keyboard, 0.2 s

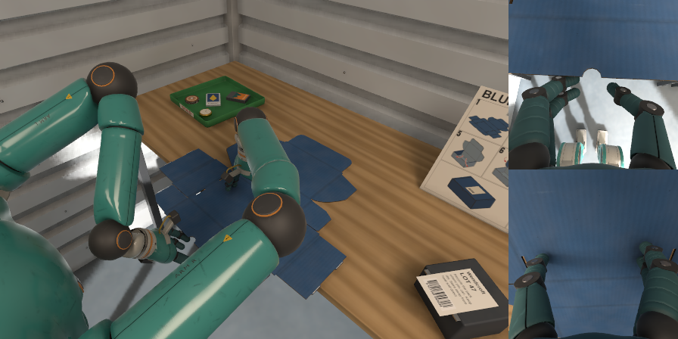R -11 608 585, -2 100 -1, -69 -1 72, 126, tips 0 -76 145, 12 74 147, -12 74 146. L -156 648 452, 42 78 46, 70 4 -71, 39, tips 0 29 145, 12 -27 146, -12 -27 146. Base. Camera 1424, 0 65 76, 100 0 0

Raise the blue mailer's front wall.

R> x8 thumb 0 1 0 L> d6 r7 w5
